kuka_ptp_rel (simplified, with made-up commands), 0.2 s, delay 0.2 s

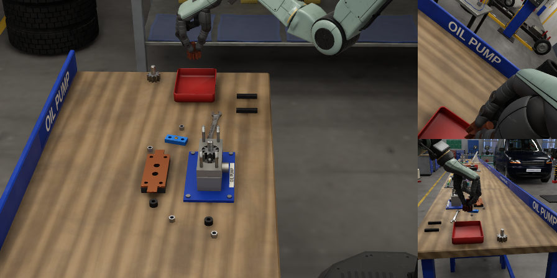R joints 39 26 87 23 -84 -36, 621 -324 969, 0 0 -100, 100 1 0, 2, tips 20 46 149, 31 66 150, 8 68 151, -13 52 68. Torso joints 730. Base. Camera 471 1494 1859, 5 -83 -56, -100 -5 -2

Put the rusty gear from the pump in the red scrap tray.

PTP_REL {A1 0.00, A2 0.11, A3 0.00, A4 -0.01, A5 -0.11, A6 0.04}
GRIP(0.5)
SET_torso({t1 -18.5})
